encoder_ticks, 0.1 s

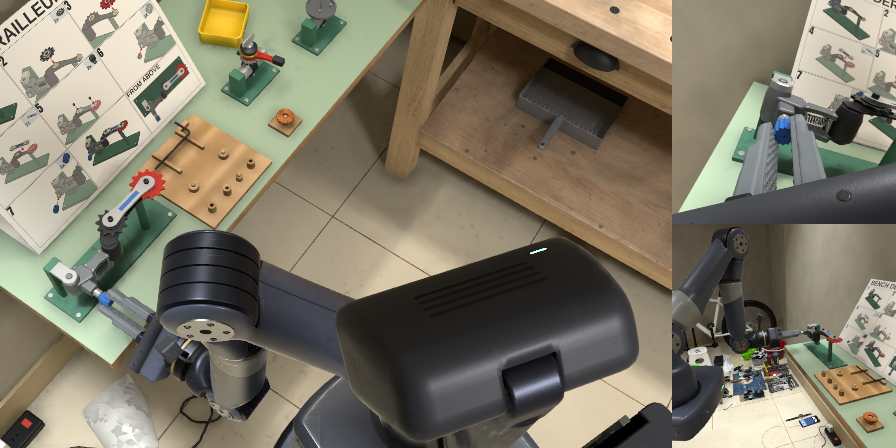R joints -56 55 122 -147 88 144, 418 309 72, 92 38 1, 31 -76 57, 14. Torso joints 420. Base. Camera -107 352 1147, 37 -31 -87, -56 -83 6
1415,2673,3435,378,3046,3682,14,420,0,0,2048

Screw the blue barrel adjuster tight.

1413,2673,3433,382,3047,3933,29,420,0,0,2048
